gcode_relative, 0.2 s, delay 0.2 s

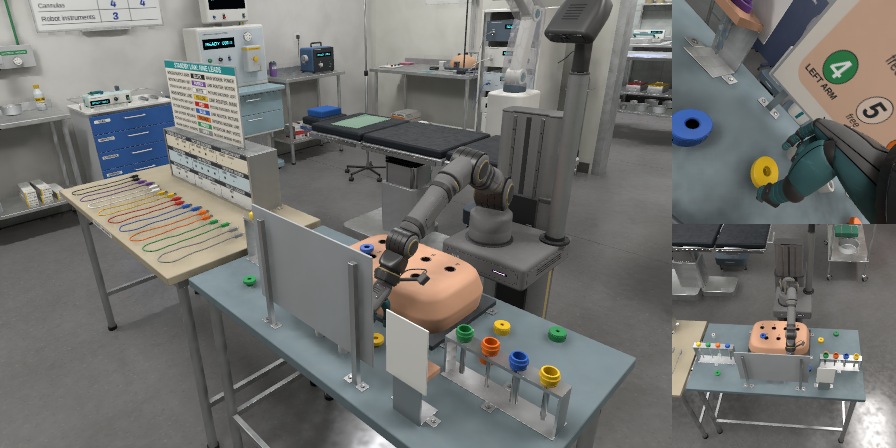R 670 77 49, 0 0 -100, 100 0 0, 37, tips 12 5 105, 13 73 105, 5 37 63. Base. Camera 1370 760 757, -60 -69 -40, -74 67 -4

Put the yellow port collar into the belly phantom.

G91 G1 X0.0 Y0.6 Z-0.7 A0.0 B0.0 C0.0 S37.1
